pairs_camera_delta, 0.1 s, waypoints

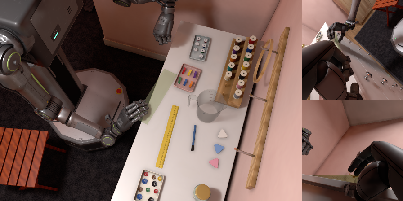R -37 23 1482, 87 -46 19, -2 -41 -91, 30, tips 18 32 148, 25 80 149, 5 80 149, -15 80 145, -33 83 130. L 65 -306 1558, 22 49 85, 50 -80 33, 0, tips 20 -27 128, 24 -39 94, 7 -52 88, -12 -48 79, -26 -46 71. Camera 2208, -5 -40 -92

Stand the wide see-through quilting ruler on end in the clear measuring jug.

R: position x=+1 y=+1 z=+0 rotation rx=-0.1 ry=-0.1 rz=+0.2 grip=+1 thumb thumb_x=+0 thumb_y=+0 thumb_z=-1 index index_x=+0 index_y=+0 index_z=+0 middle middle_x=+0 middle_y=+1 middle_z=+0 ring ring_x=+0 ring_y=+0 ring_z=+0 little little_x=+0 little_y=+0 little_z=+0 | L: position x=+0 y=+0 z=+0 rotation rx=+0.0 ry=+0.0 rz=-0.9 grip=+1 thumb thumb_x=+0 thumb_y=-1 thumb_z=+0 index index_x=+0 index_y=+0 index_z=+1 middle middle_x=+0 middle_y=+0 middle_z=+1 ring ring_x=+0 ring_y=+0 ring_z=+1 little little_x=+0 little_y=+0 little_z=-1
